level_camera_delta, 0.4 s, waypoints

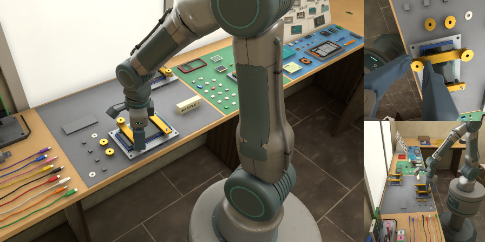R -86 702 672, -1 100 6, -17 -6 98, 31. Base. Camera 760, 4 68 73, 100 -6 0

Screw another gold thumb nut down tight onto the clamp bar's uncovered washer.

R489500491500390501500 B500500500
